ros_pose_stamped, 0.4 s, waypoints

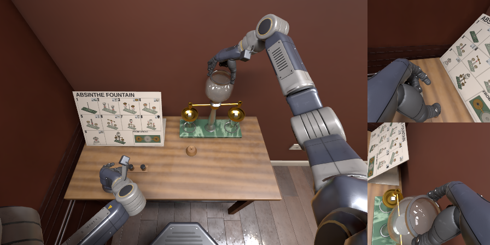R 660 -149 386, 0 0 -100, 56 83 0, 84, tips 16 -3 125, 24 98 127, 6 96 126, -10 40 60, -21 40 55. L 372 263 175, 71 0 -71, 0 -100 0, 26, tips 15 -18 124, 15 -75 126, 6 -44 74, -10 -40 66, -22 -39 60. Base. Head 0 54. Camera 106 0 834, 59 0 -81, 0 -100 0
right_pose: {position: {x: 0.6602, y: -0.1494, z: 0.3863}, orientation: {x: 0.291, y: 0.957, z: 0.000, w: 0.000}}
right_gripper: {position: 0.0842}
right_thumb: {thumb_x: 0.0159, thumb_y: -0.0026, thumb_z: 0.1251}
right_index: {index_x: 0.0239, index_y: 0.0976, index_z: 0.1267}
right_middle: {middle_x: 0.0060, middle_y: 0.0957, middle_z: 0.1256}
right_ring: {ring_x: -0.0096, ring_y: 0.0402, ring_z: 0.0600}
right_little: {little_x: -0.0210, little_y: 0.0400, little_z: 0.0548}
left_pose: {position: {x: 0.3721, y: 0.2626, z: 0.1750}, orientation: {x: 0.924, y: 0.000, z: 0.382, w: 0.002}}
left_gripper: {position: 0.0261}
left_thumb: {thumb_x: 0.0154, thumb_y: -0.0182, thumb_z: 0.1241}
left_index: {index_x: 0.0151, index_y: -0.0749, index_z: 0.1257}
left_middle: {middle_x: 0.0062, middle_y: -0.0436, middle_z: 0.0743}
left_ring: {ring_x: -0.0100, ring_y: -0.0404, ring_z: 0.0658}
left_little: {little_x: -0.0215, little_y: -0.0390, little_z: 0.0595}
base: {forward: 0.0000, left: 0.0000, turn_left: 0.000}
head: {pan: 0.002, tilt: 0.941}

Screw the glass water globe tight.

right_pose: {position: {x: 0.6606, y: -0.1491, z: 0.3857}, orientation: {x: 0.594, y: 0.805, z: -0.003, w: 0.001}}
right_gripper: {position: 0.0692}
right_thumb: {thumb_x: 0.0158, thumb_y: 0.0167, thumb_z: 0.1267}
right_index: {index_x: 0.0230, index_y: 0.0909, index_z: 0.1276}
right_middle: {middle_x: 0.0058, middle_y: 0.0896, middle_z: 0.1256}
right_ring: {ring_x: -0.0096, ring_y: 0.0407, ring_z: 0.0574}
right_little: {little_x: -0.0212, little_y: 0.0410, little_z: 0.0525}
left_pose: {position: {x: 0.3723, y: 0.2626, z: 0.1751}, orientation: {x: 0.924, y: 0.000, z: 0.381, w: 0.002}}
left_gripper: {position: 0.0258}
left_thumb: {thumb_x: 0.0155, thumb_y: -0.0182, thumb_z: 0.1241}
left_index: {index_x: 0.0150, index_y: -0.0750, index_z: 0.1256}
left_middle: {middle_x: 0.0066, middle_y: -0.0438, middle_z: 0.0736}
left_ring: {ring_x: -0.0101, ring_y: -0.0404, ring_z: 0.0658}
left_little: {little_x: -0.0213, little_y: -0.0390, little_z: 0.0596}
base: {forward: 0.0000, left: -0.0001, turn_left: 0.000}
head: {pan: 0.005, tilt: 0.941}
